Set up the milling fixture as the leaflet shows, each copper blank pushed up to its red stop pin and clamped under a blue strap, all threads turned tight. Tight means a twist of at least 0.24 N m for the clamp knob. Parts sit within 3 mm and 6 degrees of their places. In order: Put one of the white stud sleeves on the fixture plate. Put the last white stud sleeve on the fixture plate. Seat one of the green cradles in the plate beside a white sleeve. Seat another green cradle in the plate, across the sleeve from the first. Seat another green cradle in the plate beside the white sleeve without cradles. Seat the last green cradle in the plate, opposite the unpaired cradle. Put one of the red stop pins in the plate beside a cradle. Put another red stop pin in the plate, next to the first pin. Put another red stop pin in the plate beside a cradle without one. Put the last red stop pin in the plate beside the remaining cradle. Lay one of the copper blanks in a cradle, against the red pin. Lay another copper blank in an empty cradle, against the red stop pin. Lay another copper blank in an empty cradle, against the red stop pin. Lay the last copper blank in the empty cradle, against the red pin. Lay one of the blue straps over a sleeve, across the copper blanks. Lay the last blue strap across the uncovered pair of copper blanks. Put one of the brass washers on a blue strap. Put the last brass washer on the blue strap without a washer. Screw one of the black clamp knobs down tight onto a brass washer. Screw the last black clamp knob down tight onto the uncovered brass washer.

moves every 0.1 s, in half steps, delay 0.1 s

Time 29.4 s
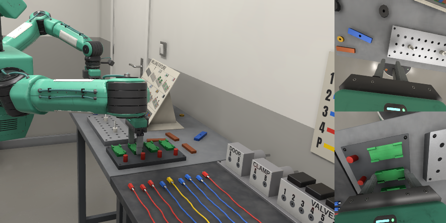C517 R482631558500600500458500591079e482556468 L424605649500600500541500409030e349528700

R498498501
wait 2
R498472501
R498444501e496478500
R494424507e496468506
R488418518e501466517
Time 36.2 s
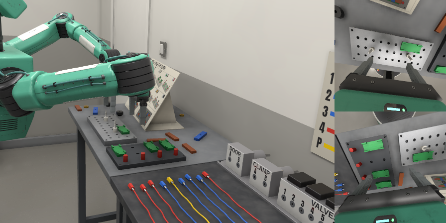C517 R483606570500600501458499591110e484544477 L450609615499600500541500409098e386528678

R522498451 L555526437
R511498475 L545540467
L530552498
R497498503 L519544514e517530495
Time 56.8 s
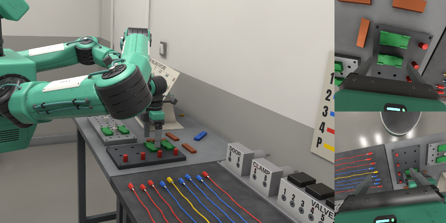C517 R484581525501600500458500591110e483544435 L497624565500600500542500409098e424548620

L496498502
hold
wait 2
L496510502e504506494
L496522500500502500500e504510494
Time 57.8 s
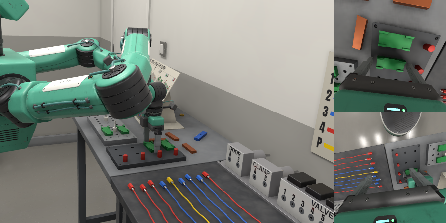C517 R484581525500600500458500591110e483544435 L497631565500600500541500409098e425551620

hold
L496496502500500500470
hold
hold
hold
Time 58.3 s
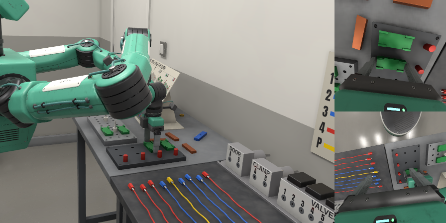C517 R484581525500600500458500591110e483544435 L497630565500600500541500409080e425551620

hold
hold
L498472501
L496442502
L491420508e487458506
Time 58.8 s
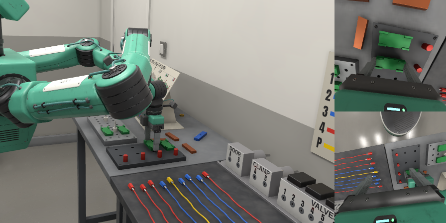C517 R484581525500600500458500591110e483544435 L497627565500600500541500409079e425550620

L483414521e481452517
L469424544e471456543
R496498502 L455446568e461464565
L446472580e455474576
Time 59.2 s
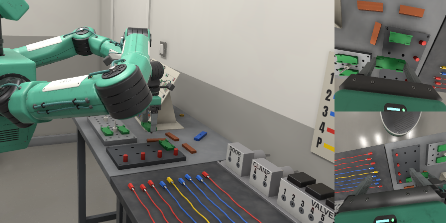C517 R484581525500600500458500591110e484544435 L491609575500600500541500409079e417537630

L442490587e452484580
L442498587e450488576
L442498587e445490574
L442498587e444494571
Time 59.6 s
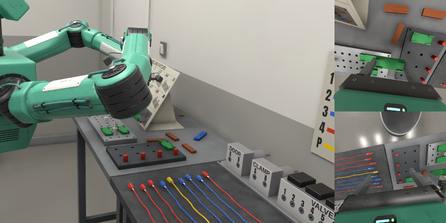C517 R484581525500600500458500591110e483544435 L479608593500600500541500409079e405533647

L441498589e439498570
L441498589e436500567
L442500587e433500562
L442500587e433504557
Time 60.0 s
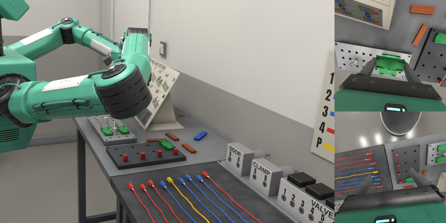C517 R484581525500600500458500591110e483544435 L468608610500600500541500409079e394532659

L442498587e430506555
L442500587e428508551
L443508584e430512546
L452526569e444518537
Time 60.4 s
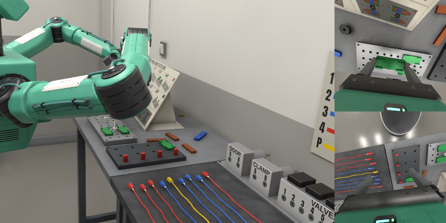C517 R484581525500600500458500591110e483544434 L454610632500600500541500409079e373534674

L463544551e466526528
L482556528e490530517
L492554508e506530508
L497542499e512520501
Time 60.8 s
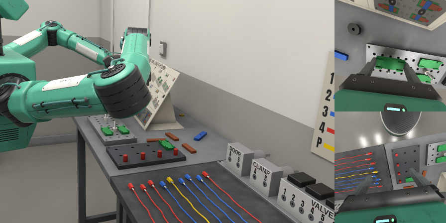C517 R484581525501600500458500591110e483544434 L450621639500600500541500409079e369540678

L497526499e509512500
L497510499
hold
hold
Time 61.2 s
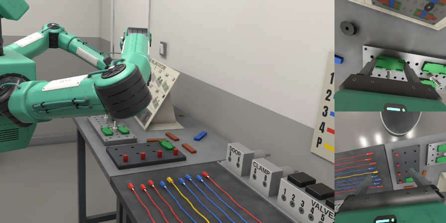C517 R484581525501600500458500591110e483544434 L450625639500600500541500409079e370541678

L498498501
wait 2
L497498499
L498498496
hold
L497498499
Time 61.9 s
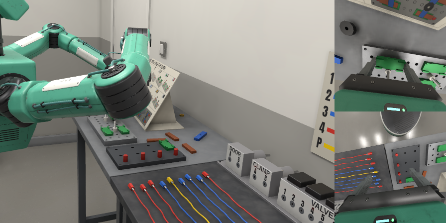C517 R484581525501600500458500591110e483544434 L450625638500600500541500409079e371541678

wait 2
L498500501
L498504501
L497508499
L497508499
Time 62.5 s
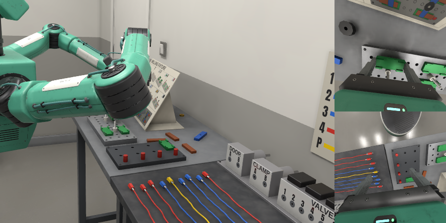C517 R484581525501600500458500591110e483544434 L450626638500600500541500409079e371541678

L498508501
L498508501
L497508499
L497508499
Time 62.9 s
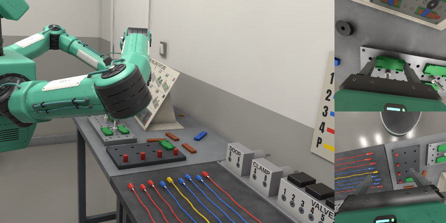C517 R484581525501600500458500591110e483544434 L450628638500600500541500409079e371543678

L496506500
hold
hold
L497498499
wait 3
L497498499500500500513
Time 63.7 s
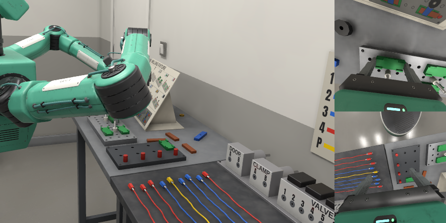C517 R484581525500600500458500591110e483544434 L450629638500600500541500409079e371543679

hold
hold
L498500501
hold
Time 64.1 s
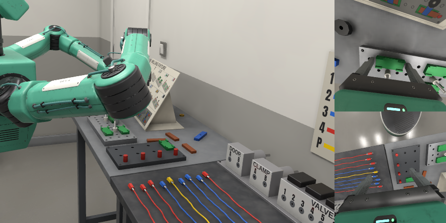C517 R484581525501600500458500591110e483544434 L450629638500600500541500409092e372543679

hold
hold
L497470499
L499442498
L511426484
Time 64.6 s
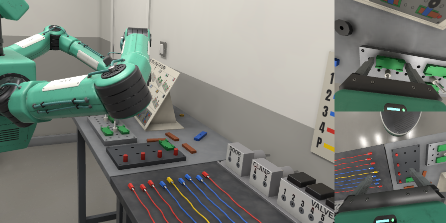C517 R484581525500600500458500591110e483544434 L450627638500600500541500409092e371543678

L526426465499500498506e525466476
L545446443e551472462
L559472426e575488452
L564490417e586496443
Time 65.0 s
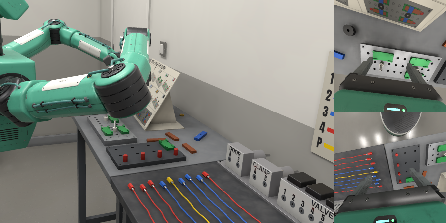C517 R484581525501600500458500591110e483544434 L458612629501600500541500409098e380535671

L566494417e583500440
L564496417e578508440
L564498417e578510433
L564500417e575512428
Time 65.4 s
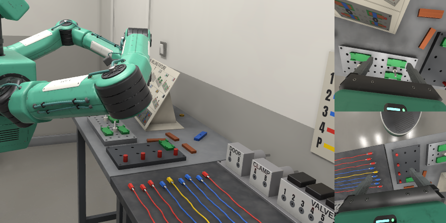C517 R484581525500600500458500591110e483544434 L471611613500600500541500409098e394535661

L564498417e572516425
L564498417e568518420
L564498417e563520416
L564498417e560526413
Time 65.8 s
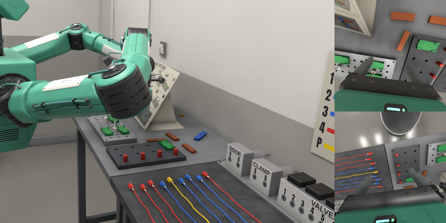C517 R484581525501600500458500591110e483544435 L488611592500600500541500409098e413539640

L565498419e557528405
L566504421e554534398
L565514428e549544398
L553536457e537552420
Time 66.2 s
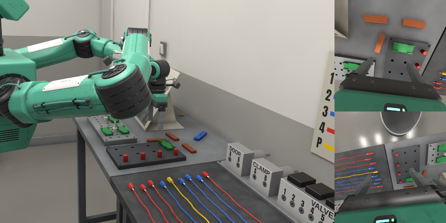C517 R484581525501600500458500591110e483543435 L503612574500600500541500409098e424546618

L539558489e526558449
L526554508
L515536513
L504516509
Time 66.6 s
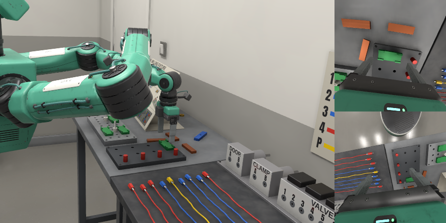C517 R484581525500600500458500591110e484543435 L512623571500600500541500409098e428555611

hold
hold
hold
hold
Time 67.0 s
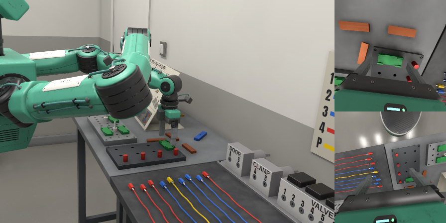C517 R484581525500600500458500591110e483543435 L512624572500600500541500409098e428556611

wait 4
L496510500
L496522500
L496526500
L496524500
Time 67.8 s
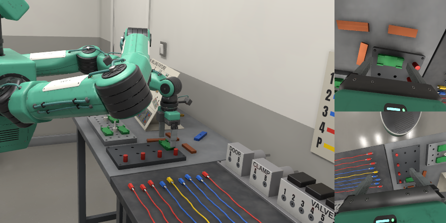C517 R484581525501600500458500591110e483543435 L512628572500600500541500409098e428558612

L496514500
L496502500
hold
L496498500500500500470
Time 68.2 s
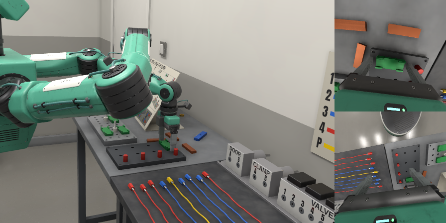C517 R484581525500600500458500591110e483543435 L512630572500600500541500409098e428559612

L496498502
hold
hold
hold
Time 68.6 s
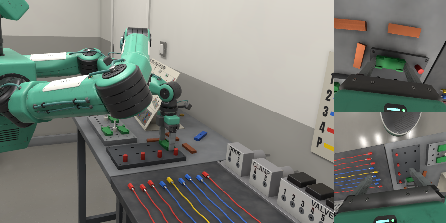C517 R484581525500600500458500591110e483543435 L512630572500600500541500409079e428559612

hold
L497470499
L496442502e497470493
L488420507e493452503
L476414515
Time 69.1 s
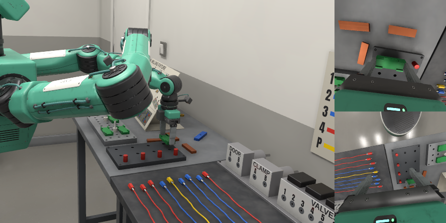C517 R484581525500600500458500591110e483543435 L511620572500600500541500409079e427552613

L455426533
L436448548
L423470560e455456587
L416488563e451464587
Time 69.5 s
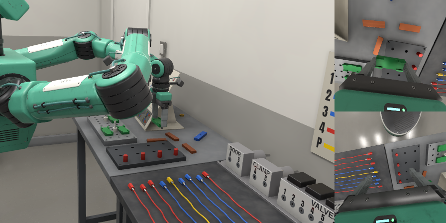C517 R484581525500600500458500591110e484543435 L499608582501600500541500409079e419540629

L414496564e448476586
L414498564e444478581
L414500564
L414500564
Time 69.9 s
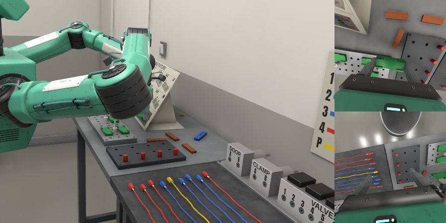C517 R484581525500600500458500591110e483544435 L481608595501600500541500409079e405534648

L414500564
L415500565e432490565
L414500564e428488560
L414498564e425494557
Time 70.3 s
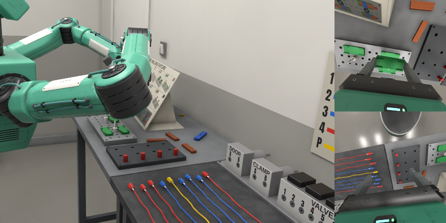C517 R484581525500600500458500591110e483544434 L465608608501600500541500409079e393532660

L414500564e422502556
L415500565e417504554
L414502564e416504548
L417508560e416510543
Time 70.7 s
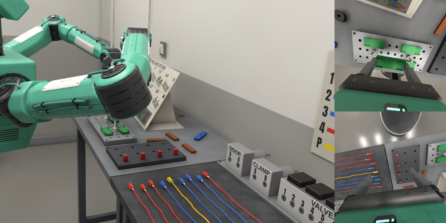C517 R484581525500600500458500591110e483544434 L447608621501600500541500409079e375531672

L433528551e435520535
L449548538e457530527
L472558521e488530516
L492556506e510526507
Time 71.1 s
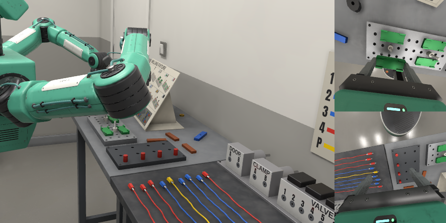C517 R484580525501600500458500591110e483544434 L434618631501600500541500409079e359537681

L497542499
L497526499500500500500
L497512499
L497502499
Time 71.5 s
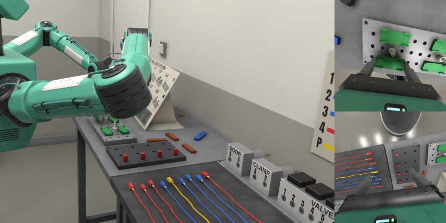C517 R484581525500600500458500591110e483544434 L434625631500600500541500409079e361539682

hold
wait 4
L499498498
hold
hold
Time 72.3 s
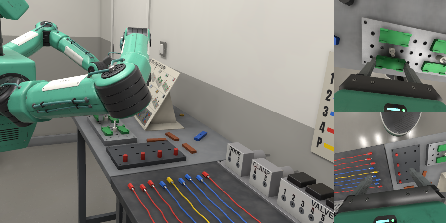C517 R484581525501600500458500591110e483544434 L434625631500600500541500409079e361540682

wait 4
L498500501
L496504502
L496508500
L496508500
L497508499
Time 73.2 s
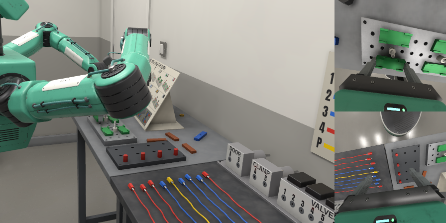C517 R484581525501600500458500591110e483544434 L434626631500600500541500409079e362541682

L498508501
L498508501
L497508499
L497506499
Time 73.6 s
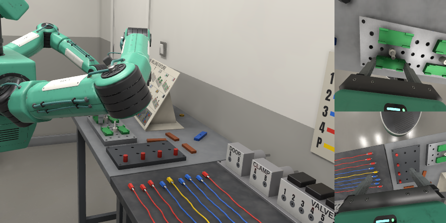C517 R484581525501600500458500591110e483544434 L434628631500600500541500409079e362542682

hold
hold
L498500501500500500513
L498498501
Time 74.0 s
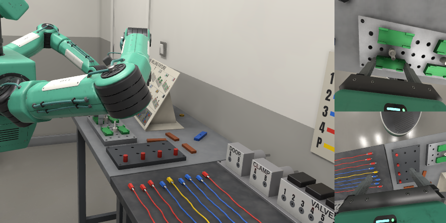C517 R484581525501600500458500591110e483544434 L434629631500600500541500409086e362542682

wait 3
L497498499
hold
hold
R498520510500500500460 L497478499
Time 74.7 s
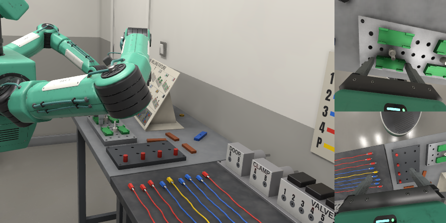C517 R484581525501600500458500591110e483544434 L434629631500600500541500409092e362542682

R498546520500500500460 L497456499e491478495
R499566529500500500460 L498442501e487472495
R501574532500502500460 L498436501e487474495
R502578534500502500466 L498434501e485474496
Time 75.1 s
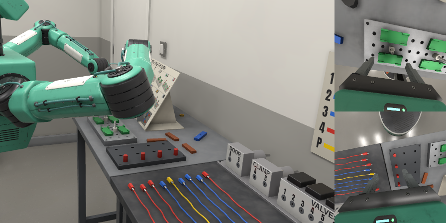C517 R484594531500600499459501591049e487545439 L434617631500600500541500409092e359536681

R502582534 L498436501e488474492
R505582533 L498444501e490478493
R510578528 L497456499e494484496
R518570521 L497476499
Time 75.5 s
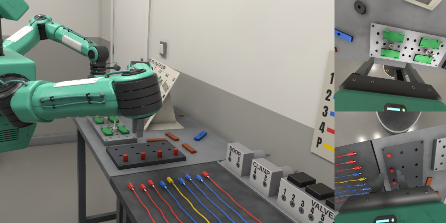C517 R486612538500600499459501591036e492548446 L434605631501600500541500409092e356531680

R523558512502500499500
R519542505
R512526503
R504512500
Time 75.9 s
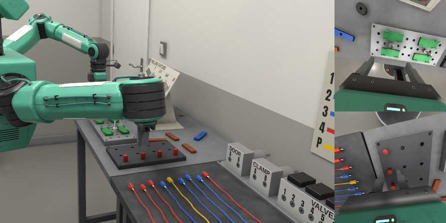C517 R491623540500600500459500591036e494552449 L434605631500600500541500409092e356531680

R500502500
hold
hold
R497508499
R497520499
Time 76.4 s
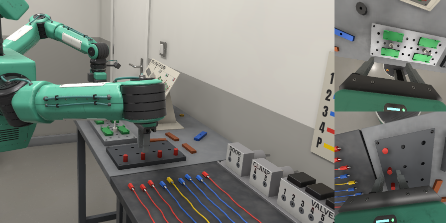C517 R491623540500600500459500591036e494553449 L434605631500600500541500409092e356531680

R497524499
R497522499
Re502498504
R497502499
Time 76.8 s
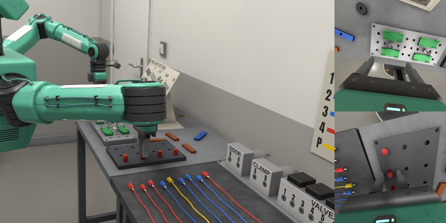C517 R491629540500600500459500591036e494554449 L434605631500600500541500409092e356531680

hold
R497498499500500500471
hold
hold
